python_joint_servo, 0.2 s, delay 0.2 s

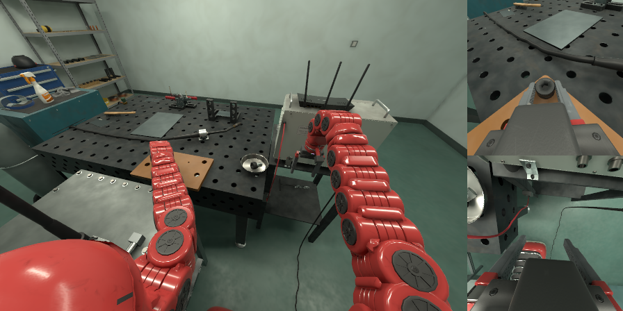R joints 19 34 -13 2 6 -37 9, 720 -157 105, 0 0 -100, 0 -100 0, 80. L joints 2 26 20 2 -7 -12 17, 750 648 51, 52 64 -57, 78 -63 0, 39. Torso joints 604. Camera 170 24 629, 73 19 -66, 25 -97 0
right.servo_j([0.323, 0.600, -0.224, 0.036, 0.107, -0.639, 0.150])
right.gripper.move(0.080)
left.servo_j([0.029, 0.458, 0.348, 0.042, -0.116, -0.212, 0.300])
left.gripper.move(0.039)
torso.move(0.604)

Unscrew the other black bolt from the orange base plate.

right.servo_j([0.333, 0.599, -0.231, 0.037, 0.108, -0.638, 0.154])
left.servo_j([0.149, 0.405, 0.335, 0.110, 0.308, -0.254, -0.102])
left.gripper.move(0.054)
torso.move(0.606)
